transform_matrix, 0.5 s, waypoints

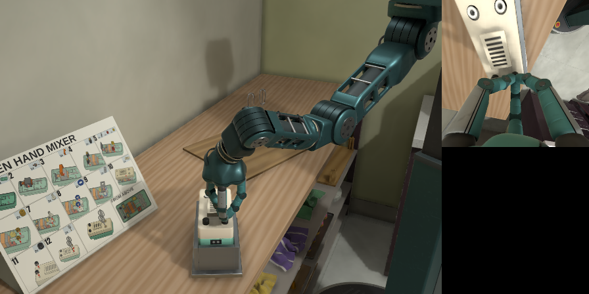R 83 579 155, 0 0 -100, -95 -31 0, 0, tips 0 -8 153, 6 4 153, -7 4 153. Base. Camera -552 998 702, 75 -49 -45, -55 -84 -1
matrix: 0.310 -0.951 0.000 0.083 -0.951 -0.310 0.003 0.579 -0.003 -0.001 -1.000 0.155; gripper: 0.000; thumb: 0.000 -0.008 0.153; index: 0.006 0.004 0.153; middle: -0.007 0.004 0.153
base: 0.000 0.000 0.000

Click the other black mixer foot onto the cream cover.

matrix: 0.309 -0.951 -0.001 0.083 -0.951 -0.309 -0.001 0.579 0.001 0.001 -1.000 0.130; thumb: 0.000 -0.002 0.150; index: -0.003 -0.002 0.149; middle: 0.002 -0.001 0.148
